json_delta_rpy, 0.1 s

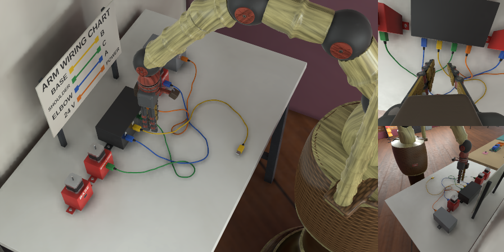R 614 316 916, 1 0 -100, 55 -84 0, 36. Base. Camera -297 932 2338, 46 -39 -80, -66 -75 -1

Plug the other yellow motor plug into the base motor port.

{"arm": {"position": {"x": -19.6, "y": -17.5, "z": -1.1}, "rotation": {"roll": -0.3, "pitch": 0.2, "yaw": 7.0}}}
